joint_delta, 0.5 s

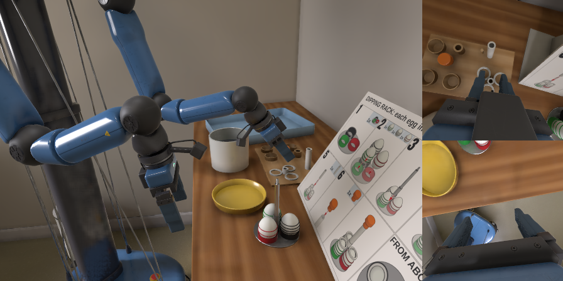R joints -22 18 94 5 -102 160, 533 -13 97, 13 14 -98, 69 -73 -1, 94. L joints 13 11 94 -18 -75 32, 581 397 76, 40 40 -82, 71 -71 0, 34. Torso joints 751. Base. Camera 934 -320 463, -63 67 -39, 75 66 -7

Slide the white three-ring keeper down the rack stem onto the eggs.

L500494482499528504500 B500500500
